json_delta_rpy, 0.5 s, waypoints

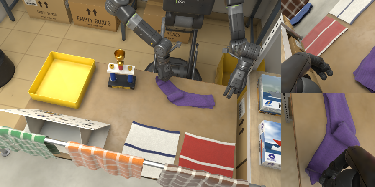R 445 -97 60, -33 -30 -89, 66 60 -45, 0, tips 13 44 125, 22 44 123, 5 55 126, -10 43 56, -22 42 51. L 547 241 127, 0 0 -100, -96 28 0, 44, tips 15 -17 125, 24 -76 125, 6 -76 125, -10 -40 66, -21 -39 59. Base. Camera 1293 -111 1173, -53 -7 -84, -14 99 1

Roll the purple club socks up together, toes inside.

{"right": {"position": {"x": 22.3, "y": 20.8, "z": -11.6}, "rotation": {"roll": -5.9, "pitch": 6.4, "yaw": -0.4}, "thumb": {"thumb_x": 6.1, "thumb_y": 33.3, "thumb_z": -17.1}, "index": {"index_x": -3.6, "index_y": -10.6, "index_z": -5.6}, "middle": {"middle_x": 0.2, "middle_y": -18.5, "middle_z": -10.1}, "ring": {"ring_x": -0.1, "ring_y": 0.2, "ring_z": -0.1}, "little": {"little_x": 0.4, "little_y": 0.0, "little_z": -0.1}}, "left": {"position": {"x": 0.1, "y": 0.5, "z": -0.4}, "rotation": {"roll": 0.0, "pitch": 0.0, "yaw": 0.1}, "thumb": {"thumb_x": -0.4, "thumb_y": 0.2, "thumb_z": -0.3}, "index": {"index_x": 0.0, "index_y": 0.1, "index_z": 0.0}, "middle": {"middle_x": 0.0, "middle_y": -0.1, "middle_z": 0.0}, "ring": {"ring_x": -0.1, "ring_y": 0.1, "ring_z": 0.0}, "little": {"little_x": -0.4, "little_y": -0.1, "little_z": -0.5}}}
